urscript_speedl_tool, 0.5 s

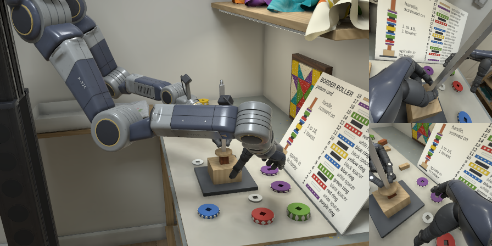R 141 434 826, -29 88 38, 79 0 61, 96, tips 15 -12 123, 21 106 124, 4 106 125, -13 107 122, -28 104 102. L 85 421 947, 9 50 -86, -99 -3 -13, 1, tips 15 -35 124, 16 -57 125, 7 -45 63, -10 -43 56, -22 -42 51. Base. Camera 544, -2 35 94, 100 5 0

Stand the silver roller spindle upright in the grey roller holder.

speedl(in_tool([0.000, 0.000, 0.000, 0.00, 0.00, 0.00]), a=5) # right
rq_move(0) # right
set_thumb([0.000, 0.000, 0.000]) # right
set_index([-0.002, 0.000, 0.000]) # right
set_middle([0.000, -0.016, 0.000]) # right
set_ring([0.000, -0.008, 0.001]) # right
set_little([0.000, 0.000, 0.000]) # right
speedl(in_tool([-0.006, -0.001, 0.003, 0.00, 0.00, 0.00]), a=5) # left
rq_move(255) # left
set_thumb([0.000, 0.000, 0.000]) # left
set_index([0.000, 0.000, 0.000]) # left
set_middle([0.000, 0.000, 0.000]) # left
set_ring([0.000, 0.000, 0.000]) # left
set_little([0.000, 0.000, 0.000]) # left
set_base([0.000, 0.000, 0.000])
